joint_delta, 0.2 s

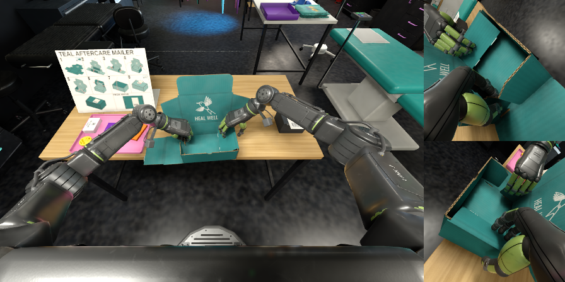R joints 64 28 -75 65 102 -65 -67, 533 -94 870, 0 0 -100, -5 100 0, 53, tips 15 20 125, 21 86 126, 3 89 126, -13 80 122, -27 82 110. L joints 44 34 -52 81 79 -61 -65, 524 126 844, 22 -1 -98, -3 100 -1, 0, tips 16 -43 123, 21 -55 125, 5 -53 124, -12 -50 121, -28 -52 109. Torso joints 472. Base. Head 0 54. Camera 96 1 1430, 58 0 -81, 0 -100 0

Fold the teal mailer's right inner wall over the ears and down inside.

R497498500494498501496496t500508500i500503500m500504500r500501499l500490500 L500498499494501498499500t498470483i498527485m500511494r500503499 E500500
